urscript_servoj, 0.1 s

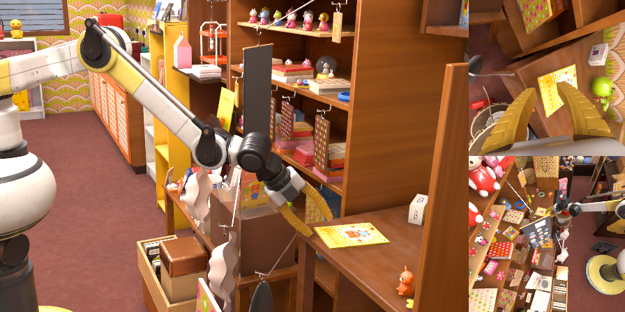R joints 83 74 130 21 55 -123, 216 -857 747, 36 -53 -77, 43 -63 64, 45. Torso joints 71. Camera -899 -1091 1295, 88 36 -31, 38 -92 0
servoj([1.4432, 1.2999, 2.2702, 0.3637, 0.9605, -2.1545])
rq_move(151)
set_torso([0.071])

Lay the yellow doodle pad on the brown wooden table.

servoj([1.4508, 1.2135, 2.3097, 0.3602, 0.9681, -2.1610])
rq_move(157)
